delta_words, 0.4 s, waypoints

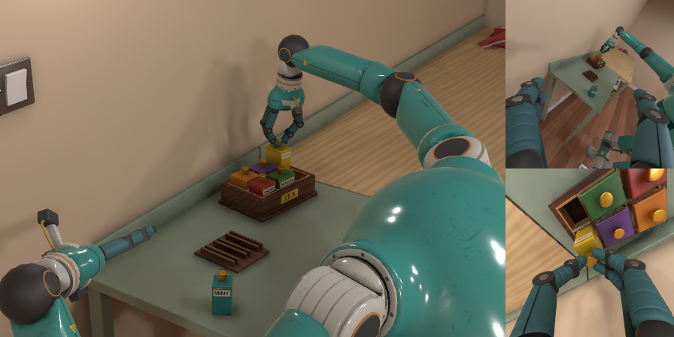R 73 782 1870, -10 98 17, -93 -3 -37, 7, tips 0 -13 146, 12 11 147, -12 12 147. L -214 617 1061, 19 27 94, 92 -38 -8, 126, tips 0 75 145, 12 -74 147, -12 -74 147. Base. Camera 918, 0 42 91, 100 -1 0

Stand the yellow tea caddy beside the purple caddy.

R right 1 down 26 near 1 close 7t500509496i500493497m500490496 L right 0
